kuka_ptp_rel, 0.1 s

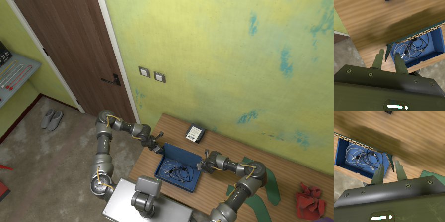R joints 89 26 -116 114 -53 -27 -42, 497 -129 222, 28 19 -94, 55 -83 0, 30. L joints 89 35 -116 115 -49 -25 -53, 501 184 221, 28 -20 -94, -58 -81 0, 30. Torso joints 886. Base. Camera -61 -196 1793, 46 25 -85, 41 -91 -5

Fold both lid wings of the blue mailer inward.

R: PTP_REL {A1 1.01, A2 0.20, A3 0.46, A4 0.78, A5 -0.78, A6 0.79, A7 0.46}
L: PTP_REL {A1 1.03, A2 0.31, A3 0.43, A4 0.59, A5 -0.79, A6 0.95, A7 0.24}
